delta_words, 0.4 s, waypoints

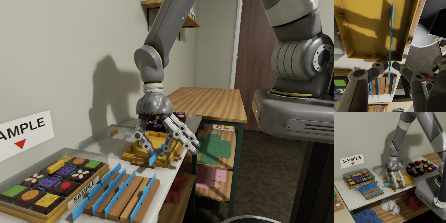R -34 279 534, 5 98 -18, 97 -9 -23, 9, tips 0 -17 176, 30 124 158, 0 15 178, -30 120 161. Camera 336, 0 28 96, 100 0 0

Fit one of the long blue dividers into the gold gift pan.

R right 7 down 7 away 26 tipaway 0 open 1t500500500i500501499m500499500r500503497
